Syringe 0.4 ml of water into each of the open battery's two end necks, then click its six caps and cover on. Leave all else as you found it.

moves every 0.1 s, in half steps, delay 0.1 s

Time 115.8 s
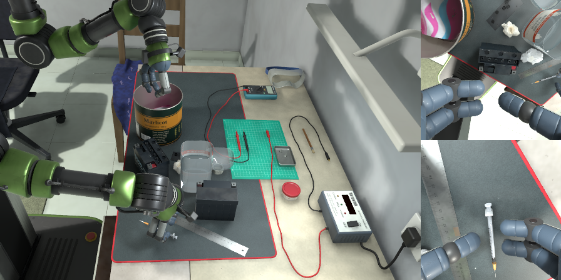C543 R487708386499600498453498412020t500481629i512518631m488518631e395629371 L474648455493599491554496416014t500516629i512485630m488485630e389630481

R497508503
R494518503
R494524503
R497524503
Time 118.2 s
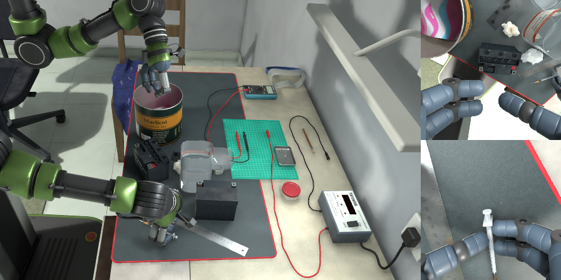C543 R487714386499600498453498412004t500489629i512510631m488509631e397629372 L474648455493599491554496416014t500516629i512485630m488485630e389630481

Rt500503499
hold
R499504501
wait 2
R497502500
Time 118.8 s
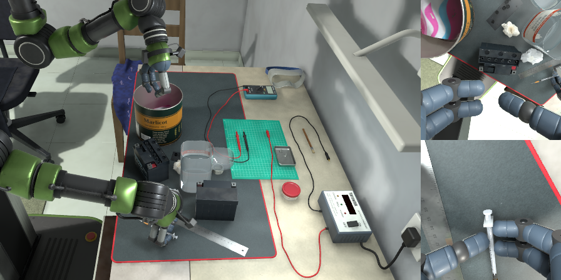C543 R487715386499600498453498412003t500490628i512510630m488509630e397629372 L474648455493599491554496416014t500516629i512485630m488485630e389630481

hold
hold
hold
R497490500t500505498i500495498m500495498 L514500497497500503500
R497476500t500509495i500492496m500492496 L534498489494500503500
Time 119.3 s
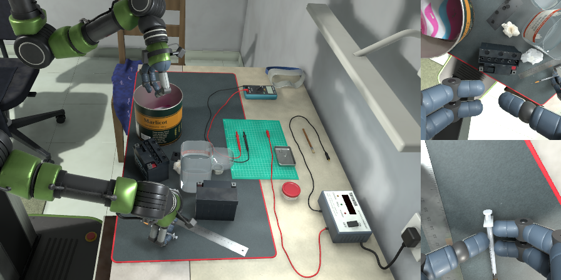C543 R487714386499600498453498412003t500490628i512510630m488509630e397629372 L474648455493599491554496416014t500516629i512485630m488485630e389630481

R499458501t500511492i500490494m500490495 L565494481490502507500
R499444504t500511492 L591488473484502510500
R503428511501494496500t500511493 L611478468481502512500
R507416518502488493500t500510494i500490495 L619470465480502514500
